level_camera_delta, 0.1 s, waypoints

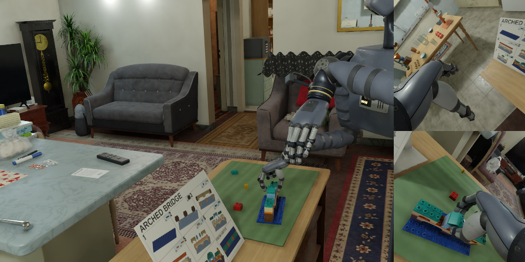R 258 679 1391, -5 100 -2, -94 -4 33, 34, tips 15 21 124, 24 70 125, 6 70 125, -10 42 56, -22 42 51. L 248 347 916, 0 100 0, 70 0 71, 96, tips 15 12 123, 21 -106 124, 4 -106 125, -13 -107 122, -28 -104 102. Base. Camera 792, -2 29 96, 100 6 0

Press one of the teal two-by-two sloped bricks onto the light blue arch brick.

R500484501501500500519t500491500i500511500m500510500r500498506l500498504 L500500500500500501500 B500500500
